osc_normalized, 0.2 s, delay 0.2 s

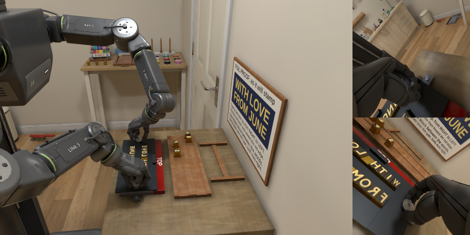R 403 -191 34, 4 0 -100, 100 3 4, 18, tips 9 23 104, 20 54 105, 5 54 105, -9 36 47, -18 35 42. L 407 50 34, -3 2 -100, 91 -42 -4, 18, tips 12 -25 104, 20 -54 105, 6 -57 105, -8 -36 47, -18 -35 43. Base. Camera 462 -766 555, 9 88 -47, 99 -11 0

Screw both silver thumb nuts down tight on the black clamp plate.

[0.000, -0.001, 0.010, 0.001, 0.001, 0.193, 0.45, 0.000, -0.009, 0.001, 0.002, 0.015, 0.001, 0.000, 0.011, 0.002, 0.000, 0.000, 0.000, 0.000, 0.000, 0.000, -0.004, -0.001, 0.014, -0.004, 0.001, 0.204, 0.44, 0.000, 0.010, 0.002, 0.001, -0.014, 0.002, 0.001, -0.017, 0.002, 0.000, 0.000, 0.000, 0.000, 0.000, 0.000, 0.000, 0.000, 0.000]
